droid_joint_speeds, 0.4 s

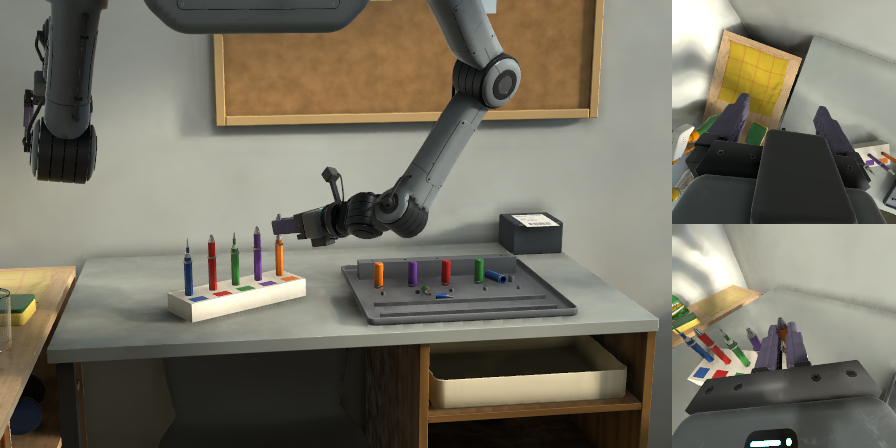R joints 38 34 -123 82 57 -1 -124, 395 -64 140, 68 70 -22, 72 -70 0, 13. L joints -2 8 9 122 4 -96 -2, 466 368 326, 40 19 -90, 17 -98 -13, 94. Torso joints 696. Base. Camera -1459 81 579, 96 -13 -23, -14 -99 0

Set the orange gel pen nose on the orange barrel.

[-0.03, -0.03, 0.01, -0.07, 0.01, 0.02, 0.02, 0.76, 0.00, 0.00, 0.00, 0.00, 0.00, 0.00, 0.00, 0.00, 0.000, 0.000, 0.000, 0.000]
